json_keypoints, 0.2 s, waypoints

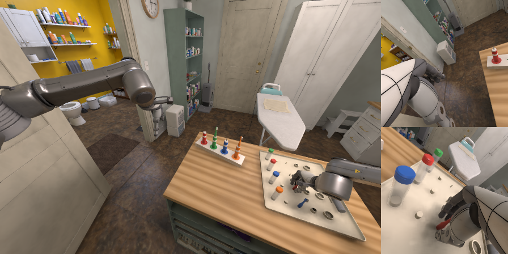R 463 -586 27, 4 -3 -100, 88 -47 5, 25, tips 15 30 135, 26 71 136, 7 71 135, -11 43 71. L 638 92 338, 0 0 -100, -100 0 0, 104, tips 9 10 133, 25 -112 135, 6 -113 135, -11 -113 131. Base. Camera 143 -10 663, 82 -7 -57, -8 -100 0
{"right": {"points": [457.8, -583.1, 147.1, 442.8, -575.7, 26.2, 482.3, -596.8, 28.3], "thumb": [15.2, 30.4, 134.5], "index": [25.7, 71.4, 135.5], "middle": [6.8, 71.4, 135.3], "ring": [-11.2, 43.5, 71.2]}, "left": {"points": [638.5, 92.2, 457.5, 576.5, 92.4, 337.6, 700.2, 92.4, 337.4], "thumb": [8.8, 9.9, 133.1], "index": [24.9, -112.5, 134.8], "middle": [6.5, -112.6, 135.3], "ring": [-11.4, -113.2, 131.3]}, "base": [0.0, 0.0, 0.000]}

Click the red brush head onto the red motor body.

{"right": {"points": [457.0, -581.8, 147.8, 443.2, -575.2, 26.9, 480.4, -595.0, 28.9], "thumb": [15.2, 33.4, 134.5], "index": [25.7, 69.4, 135.5], "middle": [6.8, 69.4, 135.3], "ring": [-10.4, 44.1, 70.7]}, "left": {"points": [638.9, 91.8, 457.4, 576.7, 92.0, 337.5, 700.4, 92.1, 337.2]}, "base": [0.1, -0.1, 0.000]}
